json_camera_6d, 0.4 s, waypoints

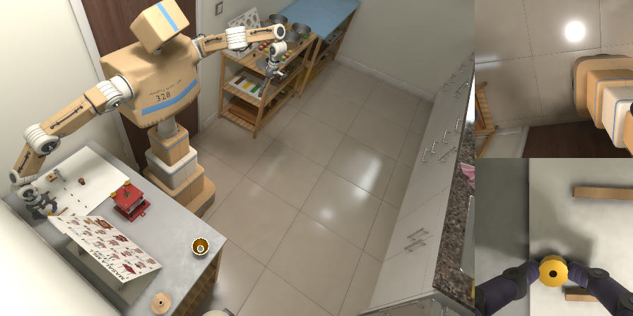R -915 271 1286, -10 60 79, 56 -62 54, 19, tips 0 -19 146, 0 17 146. L 168 -381 1448, -10 60 79, -63 57 -52, 126, tips 0 75 146, 0 -74 147. Base. Camera 1305, 10 -60 -79
{"right": {"position": [-0.915, 0.271, 1.286], "rotation": [-0.819, -0.503, 0.275, 0.565, -0.621, 0.544], "gripper": 0.019, "thumb": [0.000, -0.019, 0.146], "index": [0.000, 0.017, 0.146]}, "left": {"position": [0.168, -0.381, 1.448], "rotation": [0.765, 0.558, -0.320, -0.635, 0.575, -0.516], "gripper": 0.126, "thumb": [0.000, 0.075, 0.146], "index": [0.000, -0.074, 0.147]}, "base": [0.000, 0.000, 0.000]}

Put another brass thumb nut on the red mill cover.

{"right": {"position": [-0.803, 0.218, 1.221], "rotation": [-0.978, -0.207, 0.030, 0.183, -0.773, 0.608], "gripper": 0.005, "thumb": [0.000, -0.006, 0.141], "index": [0.000, 0.000, 0.139]}, "left": {"position": [0.168, -0.381, 1.448], "rotation": [0.765, 0.559, -0.319, -0.635, 0.575, -0.517], "gripper": 0.126, "thumb": [0.000, 0.075, 0.146], "index": [0.000, -0.074, 0.147]}, "base": [0.000, 0.000, 0.000]}
